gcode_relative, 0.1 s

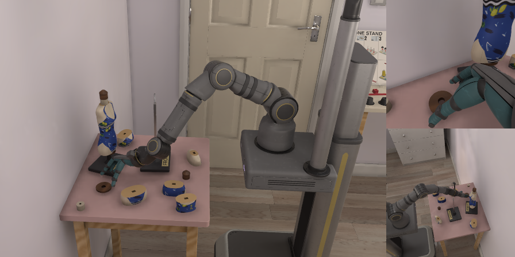R 650 175 784, 55 44 -71, 62 -78 0, 50, tips 13 -5 104, 13 78 107, 5 36 62. Base. Camera 343 1286 1627, 1 -87 -50, -100 -3 3

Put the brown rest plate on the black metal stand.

G91 G1 X0.9 Y0.4 Z-2.7 A0.0 B0.0 C0.0 S48.0
